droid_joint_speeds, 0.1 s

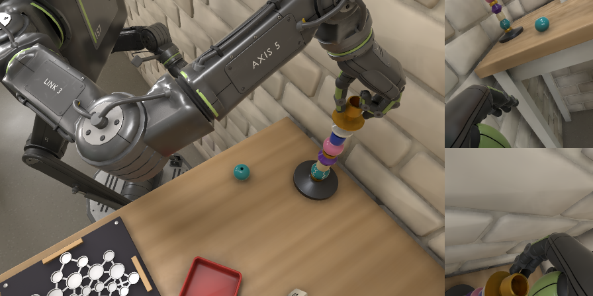R joints 97 39 -73 78 66 -85 39, 622 -239 1164, -1 -1 -100, 100 -5 -1, 27, tips 14 25 125, 23 67 125, 7 67 125, -10 40 66, -21 39 60. L joints -25 3 -31 137 -1 -61 1, 288 -7 862, 16 -28 -95, -87 41 -27, 96, tips 15 12 123, 21 -106 124, 4 -106 125, -13 -107 122, -28 -104 102. Torso joints 453. Base. Camera 435 -612 1553, -6 56 -83, 99 11 1

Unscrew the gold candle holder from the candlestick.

[0.04, -0.13, -0.06, -0.04, -0.20, -0.31, 0.59, 0.91, -0.001, 0.021, -0.005, 0.000, 0.000, 0.000, 0.000, 0.000, 0.000, 0.000, 0.000, 0.000, 0.000, 0.000, 0.000, 0.00, -0.01, -0.01, 0.01, -0.02, -0.02, 0.00, 0.00, 0.000, 0.000, 0.000, 0.000, 0.000, 0.000, 0.000, 0.000, 0.000, 0.000, 0.000, 0.000, 0.000, 0.000, 0.000, -0.006, 0.000, 0.000, 0.00]
